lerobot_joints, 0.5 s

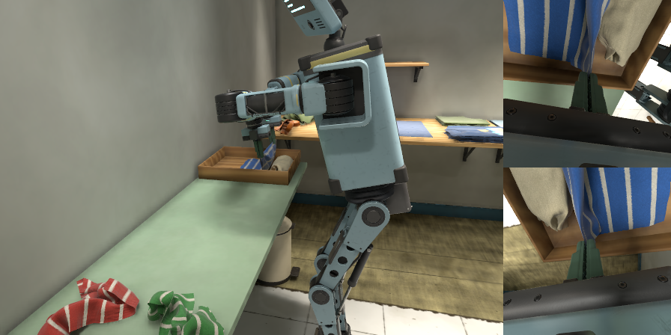R joints 111 66 -115 121 90 -78 -36, 347 -322 110, -17 0 -99, 99 -1 -17, 2. L joints 98 -1 -98 89 93 -83 0, 346 -87 112, -17 1 -99, -99 1 17, 2. Torso joints 485. Base. Camera -32 1307 548, 27 -91 -32, -96 -28 -3
{"right_j1.pos": 111.5, "right_j2.pos": 65.8, "right_j3.pos": -114.9, "right_j4.pos": 120.6, "right_j5.pos": 90.4, "right_j6.pos": -78.0, "right_j7.pos": -36.2, "right_grip.pos": 2, "left_j1.pos": 97.9, "left_j2.pos": -1.1, "left_j3.pos": -97.7, "left_j4.pos": 89.3, "left_j5.pos": 92.8, "left_j6.pos": -82.7, "left_j7.pos": -0.5, "left_grip.pos": 2, "t1.pos": 485.2, "forward.pos": 0.0, "left.pos": 0.0, "turn_left.pos": 0.0}

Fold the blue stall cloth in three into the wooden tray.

{"right_j1.pos": 109.2, "right_j2.pos": 59.3, "right_j3.pos": -113.1, "right_j4.pos": 108.6, "right_j5.pos": 95.9, "right_j6.pos": -79.3, "right_j7.pos": -42.5, "right_grip.pos": 1, "left_j1.pos": 96.1, "left_j2.pos": -2.7, "left_j3.pos": -96.2, "left_j4.pos": 77.0, "left_j5.pos": 95.7, "left_j6.pos": -85.1, "left_j7.pos": -11.3, "left_grip.pos": 0, "t1.pos": 485.2, "forward.pos": 0.0, "left.pos": 0.1, "turn_left.pos": 0.0}
